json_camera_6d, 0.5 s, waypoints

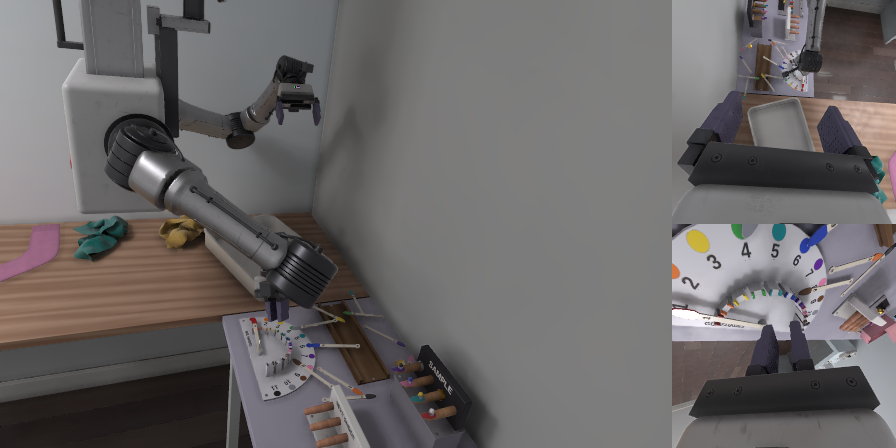R -145 230 1112, 9 100 1, 90 -7 -43, 18. L -104 -300 1251, 17 90 -39, -95 5 -31, 94. Base. Camera 1614, 14 -88 -45
{"right": {"position": [-0.145, 0.230, 1.112], "rotation": [0.425, -0.046, 0.904, 0.901, -0.073, -0.428], "gripper": 0.018}, "left": {"position": [-0.104, -0.300, 1.251], "rotation": [0.260, -0.423, -0.868, -0.950, 0.047, -0.308], "gripper": 0.094}, "base": [0.000, 0.000, 0.000]}

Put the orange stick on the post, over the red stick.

{"right": {"position": [-0.074, 0.264, 1.081], "rotation": [0.969, -0.176, 0.175, 0.195, 0.101, -0.976], "gripper": 0.018}, "left": {"position": [-0.103, -0.299, 1.251], "rotation": [0.260, -0.423, -0.868, -0.950, 0.047, -0.308], "gripper": 0.094}, "base": [0.000, 0.000, 0.000]}
